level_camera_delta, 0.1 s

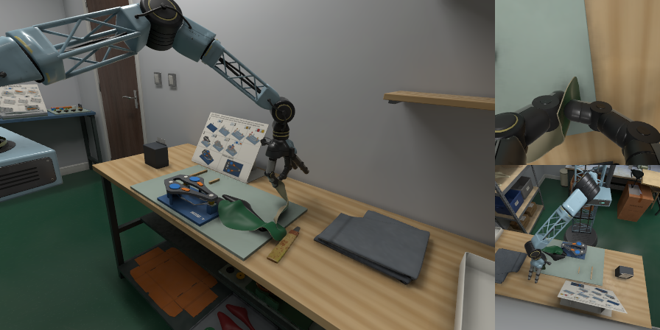R 143 409 915, 6 100 6, 79 -8 61, 0, tips 0 -20 179, 30 124 157, 0 -3 163, -30 125 157. Base. Camera 514, 1 36 93, 100 -4 0

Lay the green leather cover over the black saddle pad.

R470518508503504496500t500508498i500500500m500492495r500499501 B500500500
